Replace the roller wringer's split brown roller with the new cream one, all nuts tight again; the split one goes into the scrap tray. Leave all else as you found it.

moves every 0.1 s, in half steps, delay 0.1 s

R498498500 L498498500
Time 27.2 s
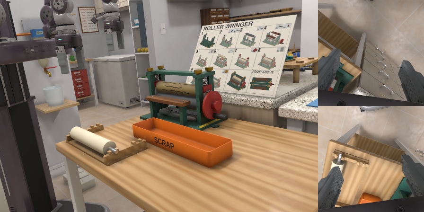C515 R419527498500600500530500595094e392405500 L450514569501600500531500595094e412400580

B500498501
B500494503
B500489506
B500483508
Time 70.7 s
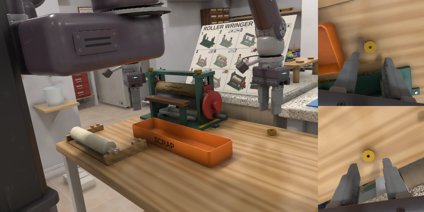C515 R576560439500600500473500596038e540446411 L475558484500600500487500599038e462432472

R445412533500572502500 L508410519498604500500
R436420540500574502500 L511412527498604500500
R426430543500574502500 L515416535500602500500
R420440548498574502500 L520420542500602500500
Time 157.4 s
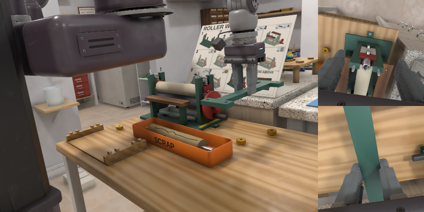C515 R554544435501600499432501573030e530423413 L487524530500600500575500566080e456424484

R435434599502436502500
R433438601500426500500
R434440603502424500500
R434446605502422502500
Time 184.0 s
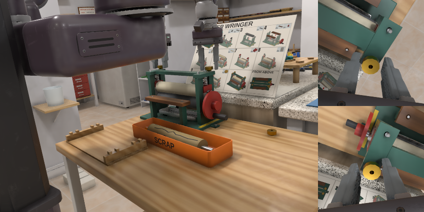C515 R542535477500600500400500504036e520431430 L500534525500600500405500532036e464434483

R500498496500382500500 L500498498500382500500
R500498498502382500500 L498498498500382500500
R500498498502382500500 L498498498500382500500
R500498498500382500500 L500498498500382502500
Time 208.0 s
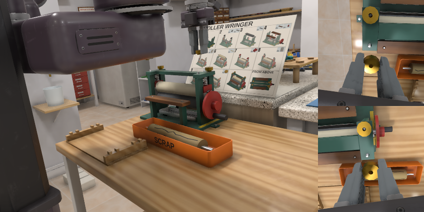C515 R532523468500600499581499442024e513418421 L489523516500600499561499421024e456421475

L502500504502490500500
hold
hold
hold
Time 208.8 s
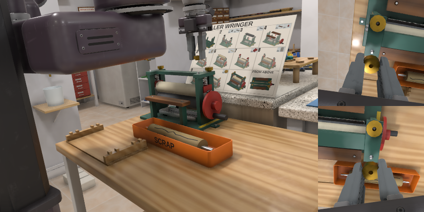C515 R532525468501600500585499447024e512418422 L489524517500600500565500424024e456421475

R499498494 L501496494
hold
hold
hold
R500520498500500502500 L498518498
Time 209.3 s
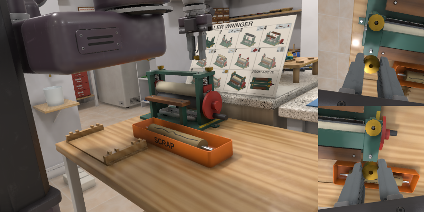C515 R532525468501600500585499447024e512418422 L489523516500600500565500424024e456421475

R498538500 L498536498
R500540500 L500538498
R500528500 L500528498
R500518498 L498518496
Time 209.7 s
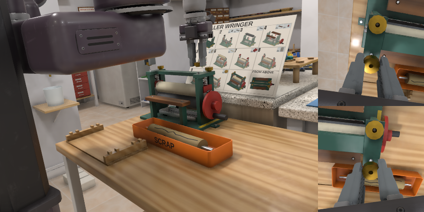C515 R532532468499600499585500447024e514423425 L489530516500600499565499424024e458426477

R498510496 L498510496
R498508496 L498508496
R500510498 L500508498
R500506498
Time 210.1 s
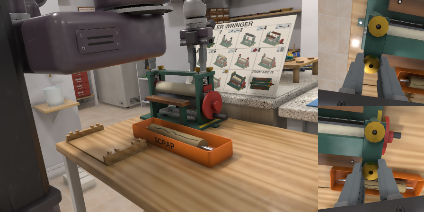C515 R531535468500600500585500447024e514425426 L489533516501600500565499424024e458427478

hold
L498500498500500502500
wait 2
R502500498500540498500 L498500498500540500500
R502500498500580500500 L500500498500580500500
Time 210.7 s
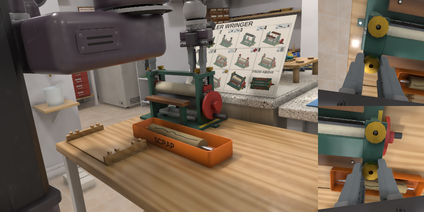C515 R531535468499600500579501438024e514425426 L489534516500600500556500417024e459427478

R502500498500604500500 L500500498500604500500
R502500498498614500500 L500500498500614500500
R502500498498618500500 L500500498500618500500
R502500498498618500500 L500500498500618500500
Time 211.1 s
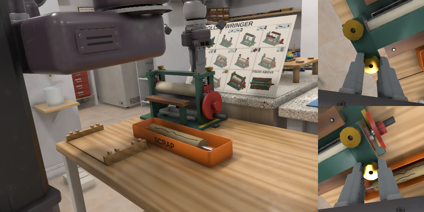C515 R531535468499600500520500402024e514425426 L489534516500600500489500401024e459427478

R502500498498618500500 L500500498500618500500
R502500498498618500500 L500500498500618498500
R502500496498620500500 L500500498500618498500
R502500496498620500500 L500500498500618500500
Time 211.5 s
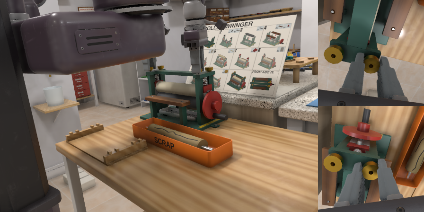C515 R531535468500600501438500422024e514425426 L489534516500600500417500445024e459427478

R502500496498618500500 L500500498500618500500
R502500496500618500500 L500500498498618500500
R502500496500620502500 L498500498498618500500
R500500496498620502500 L498500498500618498500
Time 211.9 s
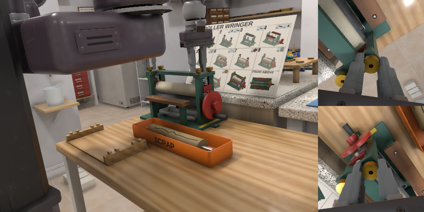C515 R531535468501600501400501497024e514425426 L489534516500600500404500529024e459427478

R500500496500618502500 L498500498500618498500
R500500496500618500500 L498500498500618500500
R500500496500620502500 L498500498500618500500
R500500496500620502500 L498500498500618500500
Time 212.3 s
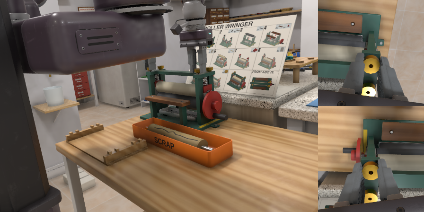C515 R531535468501600500434500575024e514425426 L489534516500600500460500592024e459427478

R500500496500620502500 L498500498498620500500
R500500496500618502500 L498500498498618500500
R500500496500618502500 L498500498498618500500
R500500496500618500500 L498500498500618500500
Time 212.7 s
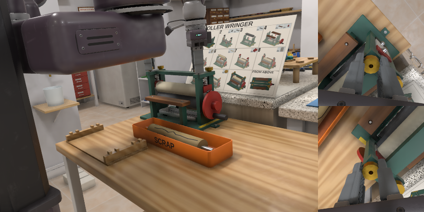C515 R531535468500600500515500599024e514425426 L489534516500600500545500589024e459427478

R500500496500620500500 L498500498500618500500
R500500496500620502500 L498500498498618500500
R500500496500618502500 L498500498498618500500
R500500496500614500500 L498500498500616498500
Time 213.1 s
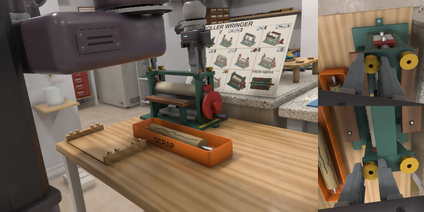C515 R531535468500600500591500541024e514425426 L489534516500600500599500512024e459427478

R500500496498604500500 L498500498500604498500
R500500496498586500512 L498500498500586500512
R500500496500550500500 L498500498500550500500
L500500498
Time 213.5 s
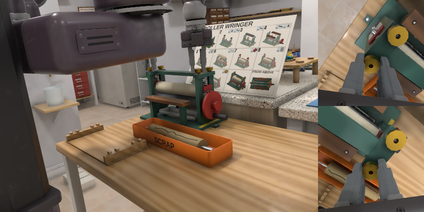C515 R531536468500600500599500484036e514425426 L489534516500600500589501454036e459427478

hold
R500498498500492500500 L500498498500494500500
R500498498500460500500 L500498498500460500500
R500498498500422500500 L500498498500422500500
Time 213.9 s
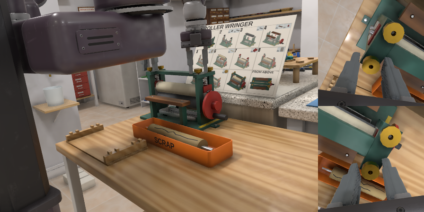C515 R531536468500600500599500486036e514425426 L489534516500600500590500456036e459428478

R500498498500398500500 L500498498500398500500
R498498498500386500500 L498498498500386500500
R498498498500382500500 L498496498500382502500
R500498498500382500500 L500496498500380502500
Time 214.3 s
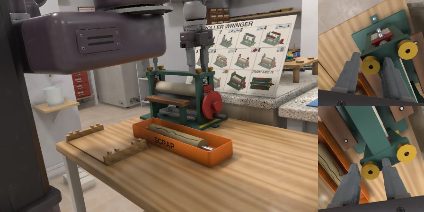C515 R531536468500600500574500567036e514425426 L489534516500600499591500541036e459427478

R500498498500382500500 L502498496502382502500
R500498498500382500500 L500498498502382500500
R500498498500382500500 L500498498500382500500
R500498498500380500500 L498498498500382500500
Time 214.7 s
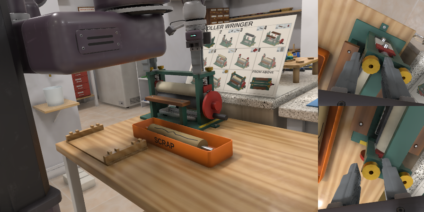C515 R532536468500600500507500600036e514425426 L489534516500600500537500593036e459427478

R500498498500382500500 L498498496500382502500
R500498496500382500500 L500498496500382502500
R500498496500382500500 L500498498500382500500
R500498498500382500500 L500498498500382500500
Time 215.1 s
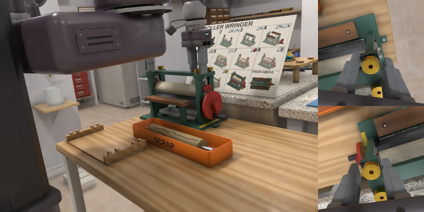C515 R532535468501600500428501569036e514425426 L489534516500600500453500588036e459427478

R500498498500382500500 L500498498500382500500
R500498498500382500500 L500498498500382502500
R500498498500382500500 L500498498500382502500
R498498498500382500500 L500498498502382500500
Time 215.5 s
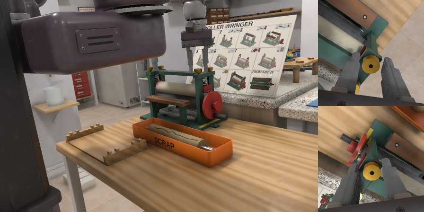C515 R532535468500600500401500489036e514425426 L489534516500600500402500520036e459427478

R498498498500382500500 L500498498502382500500
R500498498502380500500 L498498496500380500500
R500498498502382500500 L498498498500382500500
R500498498500382500500 L500498498500382500500
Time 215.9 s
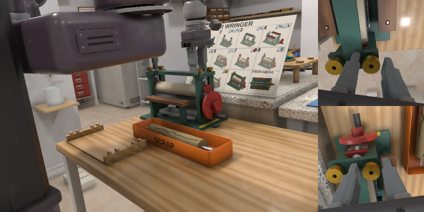C515 R532535468500600500445500416036e514424426 L489534516500600500422500437036e459427478

R500498498500382498500 L500498498502382502500
R500498498502384500500 L500498498502384502500
R498498496502394500500 L500498498500394500500
R500498496500412500500 L500496498500412500500
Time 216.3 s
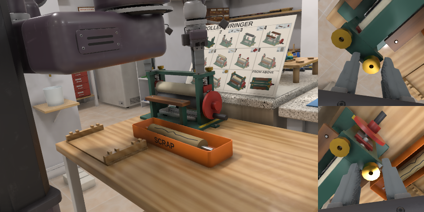C515 R532535468499600500527500404036e514424426 L489534516500600500497500400036e459427478

R500498498500450500500 L498496498500450500500
R500498498500482500500 L500498498502484500500
hold
L500498496500500500500
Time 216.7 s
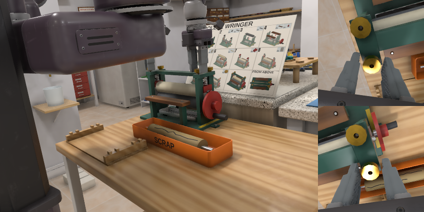C515 R532535468500600500557500418036e514424426 L489534516500600500528500404036e459427478

hold
R498498498500502500464 L498498498500500500464
hold
R500498496500500500500
